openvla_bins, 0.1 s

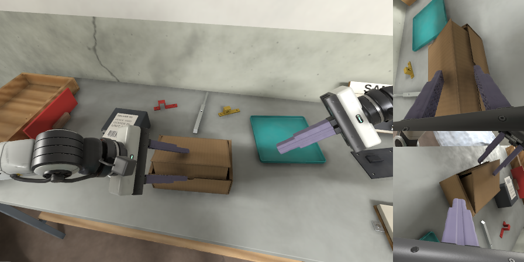R 208 39 461, -78 46 43, -53 -84 -7, 0. L -37 83 480, 67 19 72, -7 98 -20, 56. Base. Head 4 48. Camera 1354, 0 -66 -75

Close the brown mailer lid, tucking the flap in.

128 123 125 131 131 114 1 128 129 127 117 128 128 147 128 128 128 128 128
